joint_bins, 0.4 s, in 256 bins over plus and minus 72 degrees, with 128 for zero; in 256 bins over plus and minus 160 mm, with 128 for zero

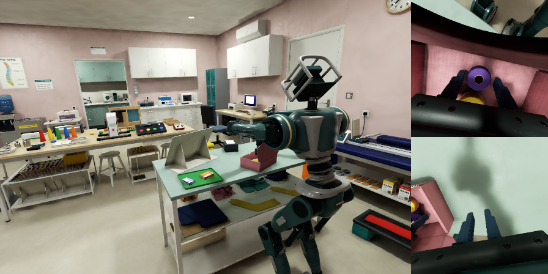R joints 91 38 -93 78 -86 95 20, 523 -235 142, -13 -5 -99, 34 -94 0, 22. L joints 87 10 -109 89 -85 69 95, 400 -17 25, -13 -5 -99, -32 95 0, 59. Torso joints 365. Base. Camera -675 944 609, 88 -41 -26, -43 -90 -5

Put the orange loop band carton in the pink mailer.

128 128 128 128 128 128 128 50 141 137 136 141 137 138 134 148 128 128 128 128
